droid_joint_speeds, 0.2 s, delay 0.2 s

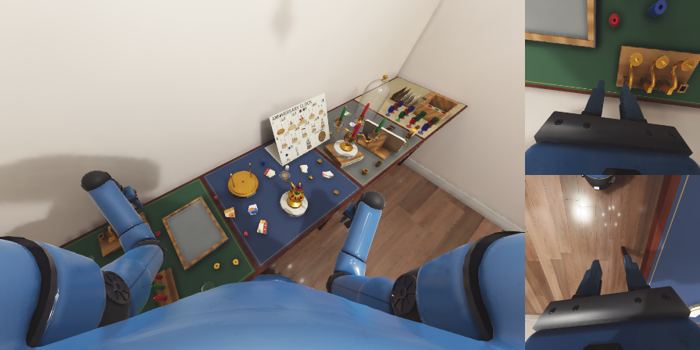R joints 31 2 102 0 -104 10, 394 -405 824, 0 0 -100, 66 75 0, 41. L joints 44 24 86 1 -108 -11, 443 560 903, 3 1 -100, -54 84 -1, 29. Torso joints 706. Base. Head -1 54. Camera 103 -1 1621, 58 -1 -81, -1 -100 0

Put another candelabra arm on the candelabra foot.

[0.00, 0.00, 0.00, 0.00, 0.00, 0.00, 0.56, 0.03, 0.06, -0.10, 0.02, 0.02, -0.01, 0.69, 0.000, 0.000, 0.000, 0.00, 0.00, 0.00]
